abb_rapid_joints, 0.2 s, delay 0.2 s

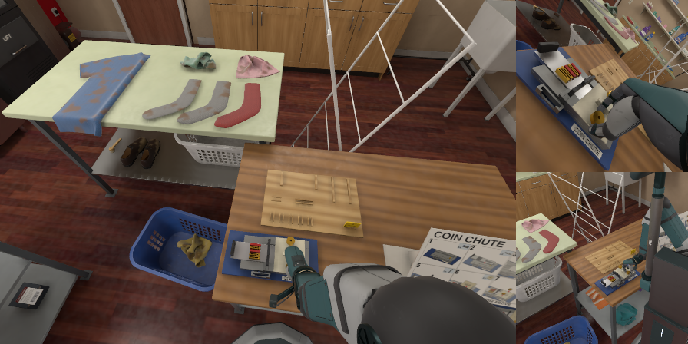R joints -88 34 141 -32 0, 60 404 70, 0 0 -100, 4 100 0, 18, tips 14 23 125, 16 67 126, 7 45 71. Torso joints 684. Base. Head 85 55. Camera -54 245 825, 5 57 -82, 100 -9 0
MoveAbsJ [-87.8,34.1,141.0,-32.2,0.3], vmax, fine, tool0;
g_MoveTo 17.5;
Set_thumb [13.8,23.2,124.6];
Set_index [15.9,66.9,125.8];
Set_middle [6.5,44.5,70.5];
Set_torso [684.4];
Set_base [0.0,0.0,0.0];
Set_head [84.9,54.9];

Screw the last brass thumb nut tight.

g_MoveTo 4.9;
Set_thumb [-2.4,32.5,123.7];
Set_index [31.4,58.2,124.9];
Set_middle [6.5,44.5,70.6];
Set_head [84.8,54.9];
